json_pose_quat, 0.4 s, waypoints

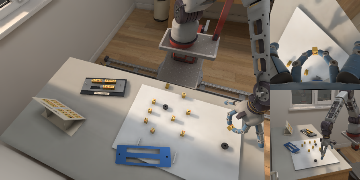R 788 347 85, 0 -1 -100, 74 67 -1, 126, tips 18 -98 131, 18 104 128, -18 15 150, -18 -15 149. Camera 1184 109 758, -50 -29 -82, -39 92 -8
{"arm": {"position": [0.788, 0.347, 0.085], "rotation": [0.001, 0.407, 0.913, -0.004], "gripper": 0.126, "thumb": [0.018, -0.098, 0.131], "index": [0.018, 0.104, 0.128], "middle": [-0.018, 0.015, 0.150], "ring": [-0.018, -0.015, 0.149]}}

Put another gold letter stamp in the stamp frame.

{"arm": {"position": [0.793, 0.259, 0.086], "rotation": [0.000, 0.612, 0.791, -0.007], "index": [0.018, 0.104, 0.129], "middle": [-0.018, 0.005, 0.147], "ring": [-0.018, -0.004, 0.146]}}
